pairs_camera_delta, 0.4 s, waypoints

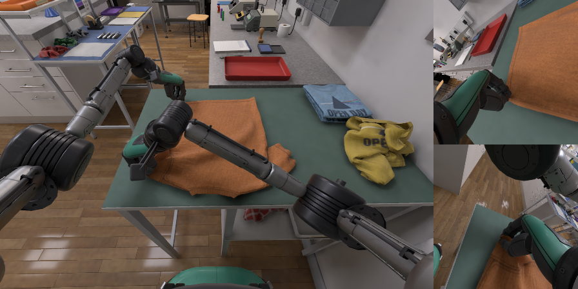R -187 71 471, -3 65 76, -96 -24 17, 0, tips 17 44 122, 21 59 126, 4 56 125, -12 52 122, -28 53 109. L -149 -164 674, 3 64 77, -76 51 -40, 0, tips 15 -50 120, 21 -55 125, 4 -53 123, -12 -50 122, -27 -52 109. Base. Head 0 44. Camera 1327, 0 -65 -76

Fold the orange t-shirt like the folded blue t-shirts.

R: position x=-6 y=+2 z=-21 rotation rx=+0.0 ry=+0.0 rz=+0.0 grip=+1 thumb thumb_x=+2 thumb_y=+22 thumb_z=-11 index index_x=-1 index_y=-18 index_z=-7 middle middle_x=+0 middle_y=-7 middle_z=-3 ring ring_x=+0 ring_y=+0 ring_z=+0 little little_x=+0 little_y=+0 little_z=+0 | L: position x=+4 y=-7 z=-8 rotation rx=+0.0 ry=+0.0 rz=+0.0 thumb thumb_x=+0 thumb_y=+7 thumb_z=+5 index index_x=+0 index_y=+5 index_z=+0 middle middle_x=+0 middle_y=+1 middle_z=+2 ring ring_x=+0 ring_y=+3 ring_z=+0 little little_x=+0 little_y=+3 little_z=+0 | base forward=+0 left=+0 turn_left=+0.0
